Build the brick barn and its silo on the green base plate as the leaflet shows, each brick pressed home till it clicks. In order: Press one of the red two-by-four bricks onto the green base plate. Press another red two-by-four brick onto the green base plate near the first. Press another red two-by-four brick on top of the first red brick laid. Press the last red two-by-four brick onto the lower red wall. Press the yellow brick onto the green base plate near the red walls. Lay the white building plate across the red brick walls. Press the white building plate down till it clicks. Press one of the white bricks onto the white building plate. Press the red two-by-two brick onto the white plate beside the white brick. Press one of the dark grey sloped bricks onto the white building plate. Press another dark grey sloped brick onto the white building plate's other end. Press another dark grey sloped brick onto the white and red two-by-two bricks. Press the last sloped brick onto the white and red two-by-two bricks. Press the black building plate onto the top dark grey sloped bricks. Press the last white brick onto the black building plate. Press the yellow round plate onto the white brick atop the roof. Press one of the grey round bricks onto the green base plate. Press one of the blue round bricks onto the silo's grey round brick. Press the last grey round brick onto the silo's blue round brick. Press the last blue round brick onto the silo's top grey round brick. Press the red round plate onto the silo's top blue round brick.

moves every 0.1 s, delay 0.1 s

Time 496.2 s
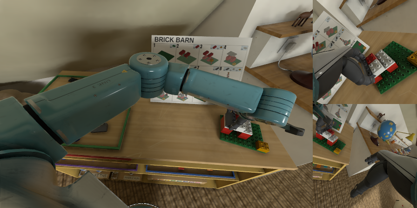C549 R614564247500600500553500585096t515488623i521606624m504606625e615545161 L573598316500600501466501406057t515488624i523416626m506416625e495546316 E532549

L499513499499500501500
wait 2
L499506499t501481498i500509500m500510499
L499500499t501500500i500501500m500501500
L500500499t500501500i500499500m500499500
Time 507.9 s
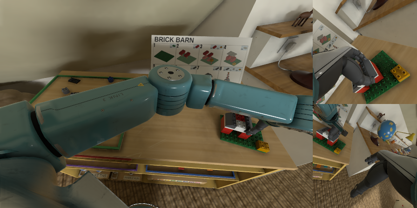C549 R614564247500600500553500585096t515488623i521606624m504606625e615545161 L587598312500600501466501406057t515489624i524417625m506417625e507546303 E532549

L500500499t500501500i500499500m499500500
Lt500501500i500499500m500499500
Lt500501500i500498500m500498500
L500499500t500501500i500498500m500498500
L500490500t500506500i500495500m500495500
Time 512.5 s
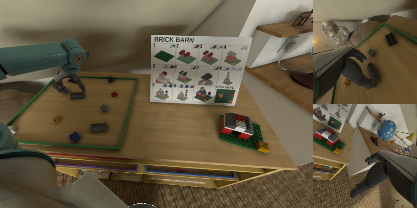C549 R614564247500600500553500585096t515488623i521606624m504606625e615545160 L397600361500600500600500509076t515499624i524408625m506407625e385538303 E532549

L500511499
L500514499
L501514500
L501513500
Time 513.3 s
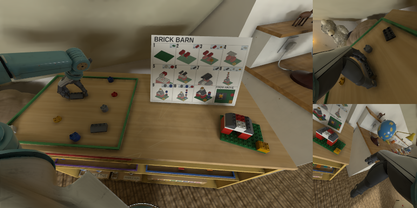C549 R614564247500600500553500585096t515488623i521606624m504606625e615545160 L397609361500600500600500509069t515496624i524412625m506411625e386540304 E532549

Lt500495500i500506500m500505500
Lt500495500i500506500m500505500
Lt500501500i500501500m500505500
Lt500501500m500505500
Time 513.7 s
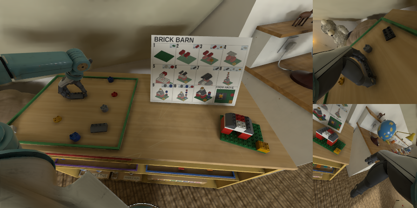C549 R614564247500600500553500585096t515488623i521606624m504606625e615545160 L397609361500600500600500509061t515493624i524417625m506415625e386540304 E532549

Lm500505500
Lm500505500
Lt500492500i500504500m500502500
L500499500t501477498i499510499m500508498
L500491500t502464494i499516498m500514497
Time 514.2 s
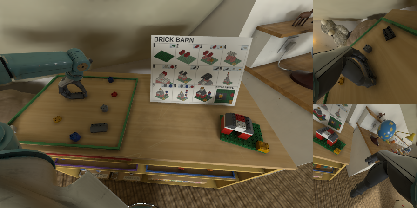C549 R614564247500600500553500585096t515488623i521606624m504606625e615545160 L397609361500600500600500509059t515492624i524418625m506418625e386540304 E532549

L503480500t502463493i498518498m500517496
L517474499500504500500t503463492i498520497m499519495
L533474497500510500500
L547477497500520500500t503463492
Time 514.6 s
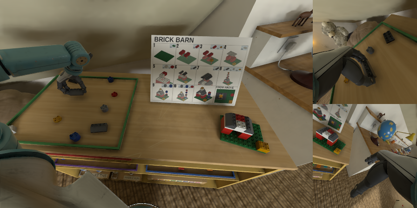C549 R614564247500600500553500585096t515488623i521606624m504606625e615545160 L404599361500600500600500502057t515491624i524419625m506418625e386539304 E532549

L554480498500528500500
L555483498500533500500
L554486498500535500500
L553487497500535500500
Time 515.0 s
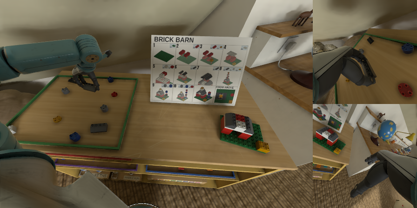C549 R614564247500600500553500585096t515488623i521606624m504606625e615545160 L427591360500600500590500457057t515491624i523419625m506418625e389540309 E532549

L553489496500534500500
L553490495499534499500
L553491493499535499500e513499512
L554492491500535500500
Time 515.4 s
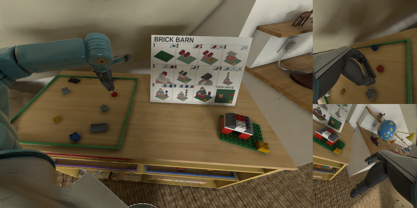C549 R614564247500600500553500585096t515488623i521606624m504606625e615545160 L450587358500600500557500418057t515491624i523419625m506418625e395541314 E532549

L556493489500535500500
L560494486500534499500
L562494483500533499500
L563495480500530499500e534501521
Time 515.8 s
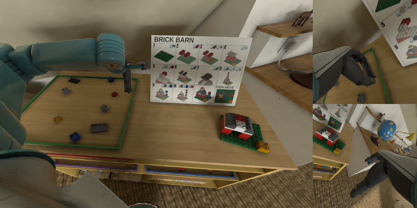C549 R614564247500600500553500585096t515488623i521606624m504606625e615545160 L475584352500600500510501401057t515491624i523419625m506418625e405543322 E532549

L563496478499526500500
L563497476499522500500
L562498476500518499500
L562498475500514499500e556502515
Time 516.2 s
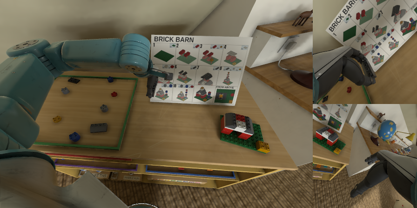C549 R614564247500600500553500585096t515488623i521606624m504606625e615545160 L502582342500600500476500403057t515491624i523419625m506418625e424543331 E532549

L562499475500510499500e560500511
L562500474500506499500e565500505
L562501475500504500500e567501499
L563501475e567501493
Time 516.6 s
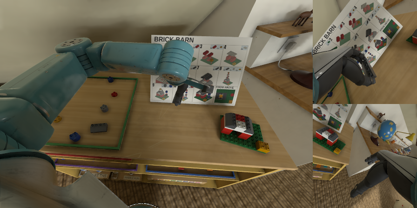C549 R614564247500600500553500585096t515488623i521606624m504606625e615545160 L529583331499600500466500406057t515491624i523419625m506418625e452544333 E532549

L563501476e566500487
L563502476500499499500e563499481
L563503477t501463492e560498475
L559503480e554498472
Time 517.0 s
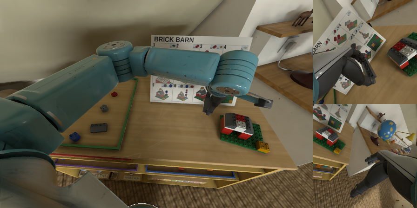C549 R614564247500600500553500585096t515488623i521606624m504606625e615545160 L556584321499600500466499406057t515491624i523419625m506418625e480543325 E532549

L554505483e546498471
L544509487e536494474
L533511490e526494478
L518513495e514500487
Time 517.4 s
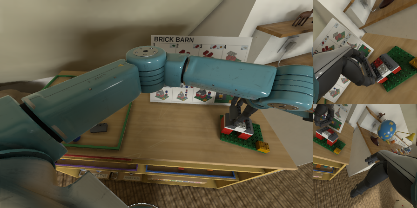C549 R614564247500600500553500585096t515488623i521606624m504606625e615545160 L575587315499600500466500406057t514491624i523419625m506418625e497541314 E532549

L507514499
L501509501
hold
hold
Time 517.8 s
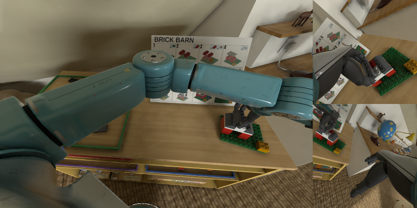C549 R614565247500600500553500585096t515488623i521606624m504606625e615545160 L577591315500600500466500406057t514491624i523419625m506418625e498543313 E532549

hold
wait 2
Lt504463492
hold
hold
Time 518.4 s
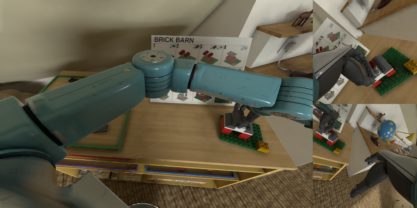C549 R614565247500600500553500585096t515488623i521606624m504606625e615545160 L577591315500600500466500406057t515491624i523419625m506418625e498543313 E532549

L501502501500498500500
L501503502500497500500
L501504501
L500503500
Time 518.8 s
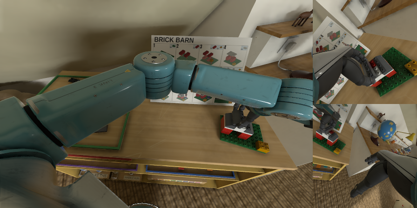C549 R614565247500600500553500585096t515488623i521606624m504606625e615545160 L577592315500600500469500405057t515491624i523419625m506418625e499544312 E532549

L500502501500499500500
hold
L501502501500500500500
L501502500500502500500
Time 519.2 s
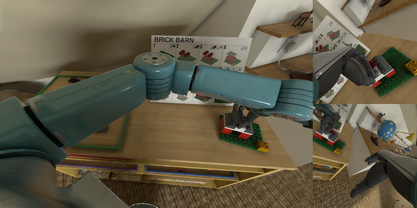C549 R614565247500600500553500585096t515488623i521606624m504606625e615545160 L577592316500600500469500405057t515491624i523419625m506419625e499544312 E532549

L500504500500501500500
L499507500500499500500
L499510500
L499512500
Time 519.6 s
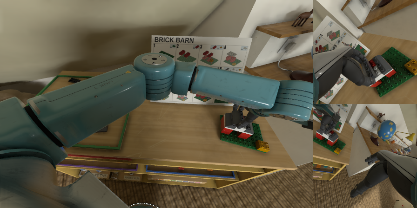C549 R614565247500600500553500585096t515488623i521606624m504606625e615545161 L578593316501600500469501405057t515491624i523419625m506419625e499544312 E532549

L499514499
L499515499
L499514499
hold
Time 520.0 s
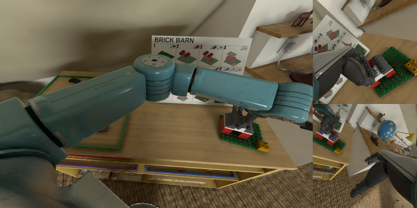C549 R614565247500600500553500585096t515488623i521606624m504606625e615545161 L578594316501600500469501405057t515491624i523419625m506419624e499545312 E532549

hold
L499507499t501480498i500510499m500509499
L500501500t501500500i500500501m500501500
L500500500t500501500i500499500m500499500
Lt500501500i500498500m500499500
Lt500501500i500498500m500498500
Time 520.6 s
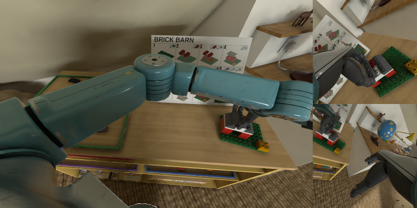C549 R614564247500600500553500585096t515488623i521606624m504606625e615545160 L577593316500600500469500405062t515494624i524417625m506417625e499545312 E532549

L500499499t500502500i500498500m500498500
L500490499t500507500i500492500m500491500
L498481500t500502500i500496500m500495500
L489478502500502500500t500504500i500494500m500493500e490486511
L476480504500504500500t500501500m500497500e478483521
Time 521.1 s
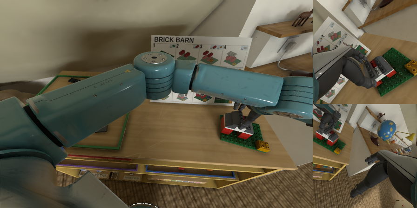C549 R614564247500600500553500585096t515488623i521606624m504606625e615545160 L576588315500600500469500405072t515498624i524411626m506410625e497541314 E532549

L458487510500511500500e457488534
L444494514500519500500e437495540
L437499520499524500500e424501538
L437501524499527501500e415503530
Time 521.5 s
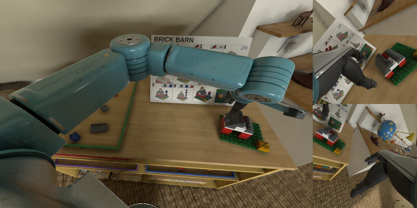C549 R614564247500600500553500585096t515488623i521606624m504606625e615546160 L557583320501600501450501413076t515499624i524408626m506408625e473538329 E532549

L438504528500529501500e412505519
L439504531500530501500e410504508
L440505533499528501500e414504497
L441505533499526500500m501500500e422502488
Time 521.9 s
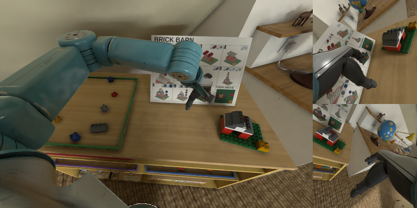C549 R614564247500600500553500585096t515488623i521606624m504606625e615545160 L531584332500600500419500441076t515499624i524408626m506408625e435540333 E532549

L441506532500524500500
L440506530500521500500
L438506525500518501500
L435507517500515501500
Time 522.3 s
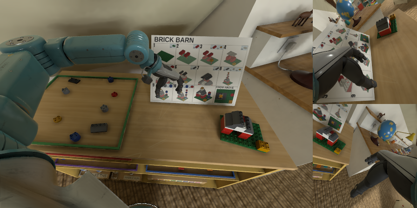C549 R614564247500600500553500585096t515488623i521606624m504606625e615545160 L506587345501600500404501471076t515499624i524408626m507408625e408541324 E532549

L435508505500511500500
L435509493500507500500
L438509479500504501500
L442509469500502501500
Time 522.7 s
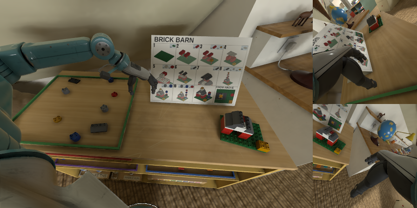C549 R614564247500600500553500585096t515488623i521606624m504606625e615545160 L478590345501600500401501485076t515499624i524408626m507408625e388539307 E532549

L447509461500502501500e461490444
L450510457
L455510458499502501500
L459511461499502501500
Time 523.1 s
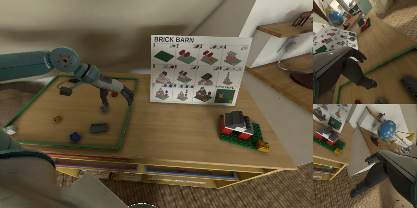C549 R614564247500600500553500585096t515488623i521606624m504606625e615545160 L455594328501600501401501487076t515499624i524408626m507408625e374534282 E532549

L466511468
L473512475e493497461
L482512485
L489510492
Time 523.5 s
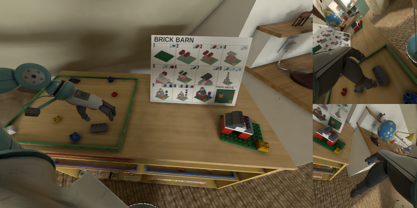C549 R614564247500600500553500585096t515488623i521606624m504606625e615545160 L442598316500600500401500488076t515499624i524408626m507408625e370532265 E532549

L494506497
L498502499500501500500
hold
hold
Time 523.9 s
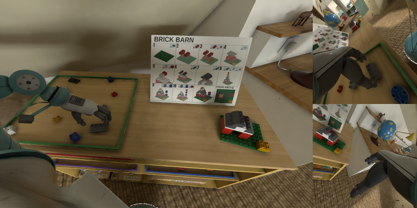C549 R614564247500600500553500585096t515488623i521606624m504606625e615545160 L440600314500600500401500489076t515499624i524408626m507408625e370532264 E532549

hold
L500505500
L500511500500501500500
L500514500
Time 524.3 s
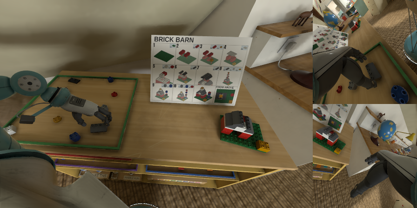C549 R614564247500600500553500585096t515488623i521606624m504606625e615545160 L440603314500600500401500490076t515499624i524408626m507408625e370532265 E532549

L500515500500501500500
L500513500
L500510500t500496500i500502500m500503500
L500506499t500494500i500504500m500505500
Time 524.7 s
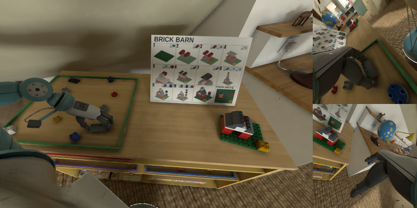C549 R614564247500600500553500585096t515488623i521606624m504606625e615545160 L440608314500600500400500491075t515499624i524409626m507408625e371532267 E532549

L500503500i500504500m500505500
Lt500495500i500504500m500505500
L500501500t500495500i500504500m500505500
Lt500495500i500504500m500505500
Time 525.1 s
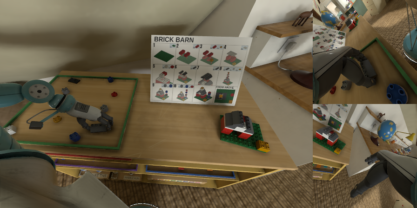C549 R614564247500600500553500585096t515488623i521606624m504606625e615545160 L440609314500600500400500491064t515493624i524413626m507414625e371532268 E532549

Lt500495500i500505500m500505500
L499501500t501500500i500505500m500500501
Lm500499500
Lt501492500i500502500m500503500
Lt501477498i499508499m499510498
